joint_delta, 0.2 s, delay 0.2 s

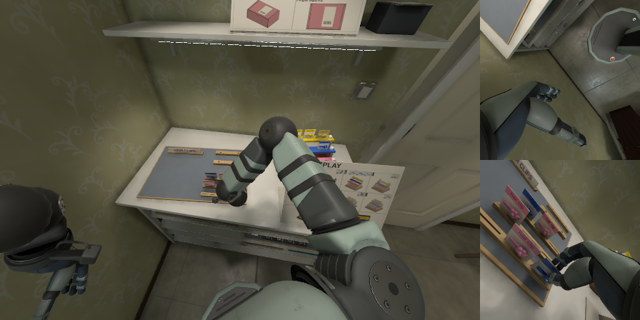R joints 106 11 36 111 65 37 41, 492 -196 72, 11 -6 -99, 86 -49 13, 14, tips 13 26 104, 20 53 106, 5 52 106, -8 34 55. L joints 162 23 41 134 70 -51 -31, 265 250 337, -71 44 -55, -62 0 79, 81, tips 13 10 103, 18 -89 104, 3 -90 105, -11 -90 102. Torso joints 826. Base. Head -26 47. Camera 126 -34 719, 61 -30 -73, -43 -90 0

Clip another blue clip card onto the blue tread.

R501500500500500500500489t500505500i500494500m501494500r500499499 B500500500
